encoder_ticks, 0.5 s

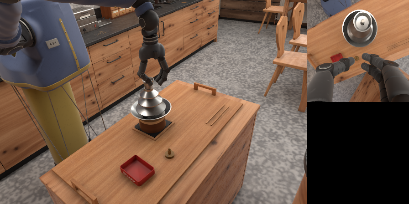R joints 122 20 -118 97 -70 28 112, 786 -45 360, 0 0 -100, 60 80 0, 18, tips 0 -20 175, 15 20 177, -15 20 177. Torso joints 717. Base. Camera 1296 -821 863, -47 69 -55, 85 51 -8
3441,2272,710,3153,1246,2366,3321,18,0,-20,175,15,20,177,-15,20,177,717,0,0,2048

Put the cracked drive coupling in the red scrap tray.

3360,2286,665,3072,1276,2307,3381,22,0,-23,177,15,22,178,-15,22,178,717,0,0,2048
